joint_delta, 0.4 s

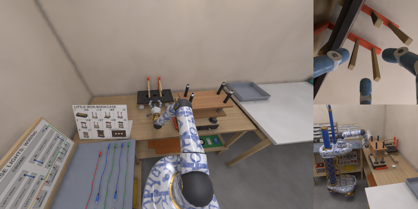R joints 9 77 26 96 -2 -80 -24, 735 89 899, 100 0 -1, 1 0 100, 50, tips 0 -33 146, 28 17 146, -28 16 147. Torso joints 582. Base. Head -6 46. Camera 21 143 1608, 69 -7 -72, -10 -100 0

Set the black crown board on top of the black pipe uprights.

R490571478392474541524501t500500500i500500500m500500500
